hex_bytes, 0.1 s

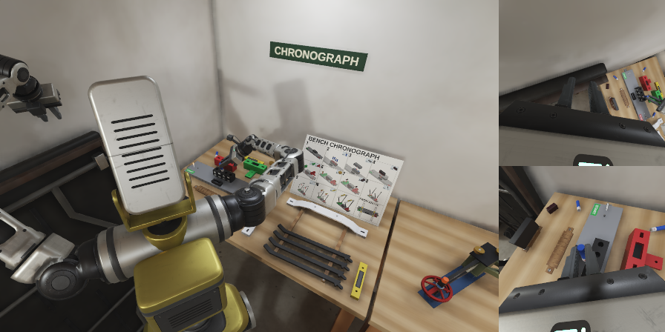R -145 758 1002, -75 65 8, 5 -7 100, 13. L -621 347 715, -24 82 52, 90 0 43, 26. Base. Camera 886, -1 61 79, 100 1 0

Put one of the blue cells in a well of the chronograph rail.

7B986C83781788A82DEC5800800800800800800C2E800800800
